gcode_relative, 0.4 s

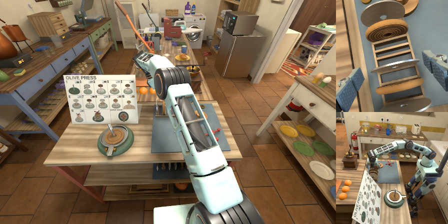R 668 64 133, -3 -49 -87, -100 6 0, 105. Base. Camera 2 128 657, 71 -6 -70, -9 -100 0

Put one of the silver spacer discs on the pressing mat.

G91 G1 X-0.4 Y-2.7 Z-34.8 A-0.1 B-0.5 C0.0 S121.8
